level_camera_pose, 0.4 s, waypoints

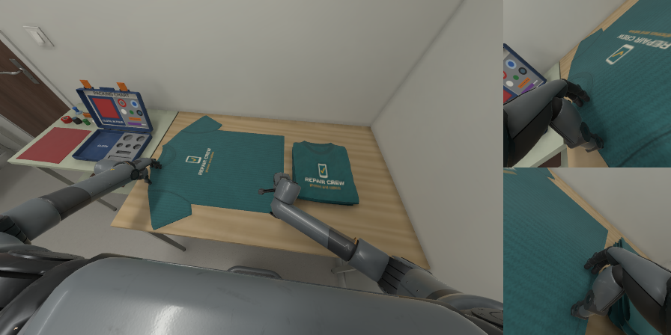R 119 696 375, 0 100 2, 13 -2 99, 74, tips 17 1 123, 28 92 125, 6 93 125, -17 93 121. L -486 696 457, 1 100 2, -13 2 -99, 75, tips 17 -1 124, 28 -92 125, 6 -92 125, -17 -93 121. Base. Head 7 54. Camera 1520, 0 81 58, 100 0 0
R530674344500600502513498599074t500500500i500500500m500500500r500500500 L379674364501600502487502401075t500500500i500500500m500500500r500500500 B500500500 E500500

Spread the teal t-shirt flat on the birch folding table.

R530675344500600502513498599075 L379675364501600502487502401075t500500501i500501500
